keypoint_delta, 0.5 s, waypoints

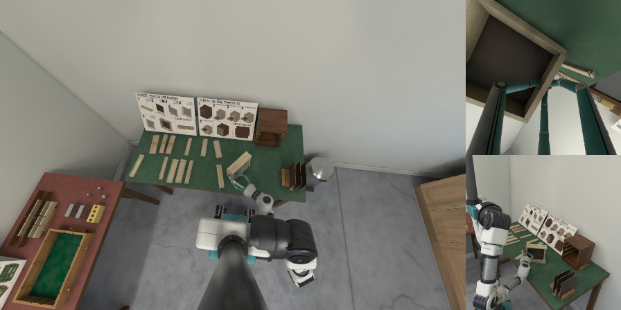R -18 1098 331, -73 23 65, -66 0 -75, 7, tips 0 -12 197, 7 6 198, -5 6 199. Base. Camera 1181, 0 92 40, 100 0 0

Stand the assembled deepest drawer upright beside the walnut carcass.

R485457537522579493479579388t500537483i459472473m546470467 B500500500
